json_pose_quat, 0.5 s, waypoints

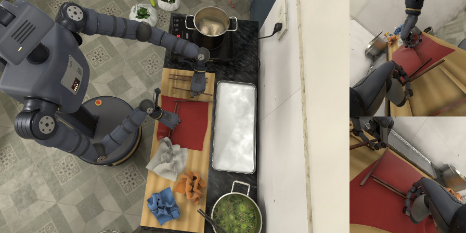R 526 -24 765, 8 -1 -100, 99 -12 8, 0, tips 17 36 106, 19 53 108, 7 44 64, -10 41 58, -22 41 52. L 612 149 792, 0 -8 -100, 0 100 -8, 0, tips 18 -37 106, 19 -53 108, 7 -44 64, -10 -42 58, -22 -41 52. Base. Camera 577 -389 2007, -4 30 -95, 99 14 1
{"right": {"position": [0.526, -0.024, 0.765], "rotation": [0.031, 0.749, 0.662, 0.027], "gripper": 0.000, "thumb": [0.017, 0.036, 0.106], "index": [0.019, 0.053, 0.108], "middle": [0.007, 0.044, 0.064], "ring": [-0.010, 0.041, 0.058], "little": [-0.022, 0.041, 0.052]}, "left": {"position": [0.612, 0.149, 0.792], "rotation": [0.001, 0.000, 0.999, -0.042], "gripper": 0.000, "thumb": [0.018, -0.037, 0.106], "index": [0.019, -0.053, 0.108], "middle": [0.007, -0.044, 0.064], "ring": [-0.010, -0.042, 0.058], "little": [-0.022, -0.041, 0.052]}, "base": [0.000, 0.000, 0.000]}

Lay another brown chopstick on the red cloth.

{"right": {"position": [0.529, -0.016, 0.762], "rotation": [0.031, 0.741, 0.671, 0.027], "thumb": [0.018, 0.038, 0.105], "index": [0.019, 0.049, 0.106], "ring": [-0.011, 0.042, 0.057], "little": [-0.021, 0.041, 0.053]}, "left": {"thumb": [0.019, -0.040, 0.104], "index": [0.020, -0.050, 0.106], "ring": [-0.011, -0.042, 0.057], "little": [-0.021, -0.040, 0.053]}}
